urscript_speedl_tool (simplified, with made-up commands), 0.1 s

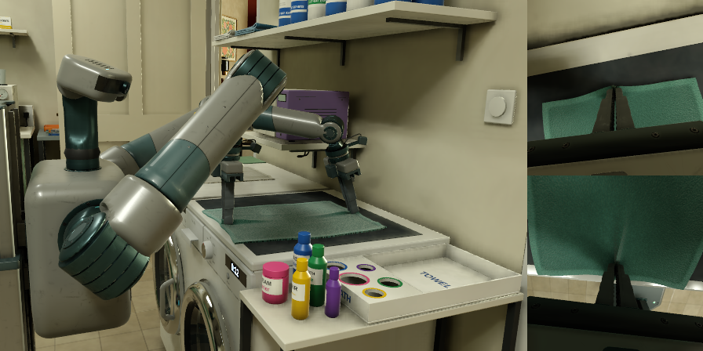R -89 371 1259, 1 100 -1, 36 -1 -93, 5. L 283 370 1406, 32 94 12, 35 0 -94, 5. Base. Camera 452, 1 19 98, 100 -3 0

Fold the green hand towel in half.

right: speedl(in_tool([-0.017, 0.006, -0.172, 0.00, 0.00, 0.00]), a=5)
right: rq_move(243)
left: speedl(in_tool([0.041, 0.000, -0.176, 0.04, 0.04, 0.02]), a=5)
left: rq_move(255)
set_base([0.000, 0.000, 0.00])
